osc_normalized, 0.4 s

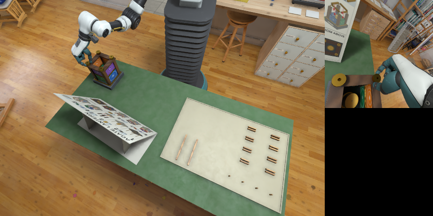R 569 -494 170, 2 -1 -100, 73 -69 2, 10, tips 12 27 125, 18 61 125, 6 44 71, -10 40 63, -22 40 56. Base. Camera 1091 93 823, -45 -14 -88, -23 97 -4

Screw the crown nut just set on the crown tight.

[0.000, 0.000, 0.000, 0.000, 0.000, 0.000, 0.67, -0.013, -0.119, 0.017, -0.018, 0.112, 0.026, 0.000, 0.000, 0.000, 0.000, 0.000, 0.000, 0.000, 0.000, 0.000, 0.000, 0.000, 0.000]
